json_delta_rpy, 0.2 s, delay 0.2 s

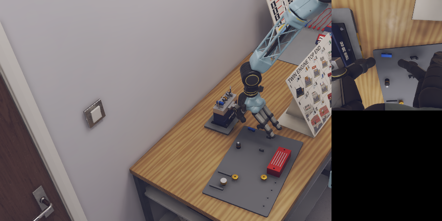R 652 -28 54, 0 0 -100, -100 -4 0, 58, tips 0 -41 165, 30 123 159, 0 40 167, -30 124 157. Camera -174 1180 1424, 58 -50 -65, -73 -66 -14

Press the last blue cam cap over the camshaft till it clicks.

{"arm": {"thumb": {"thumb_x": 0.0, "thumb_y": 0.1, "thumb_z": 1.2}}}
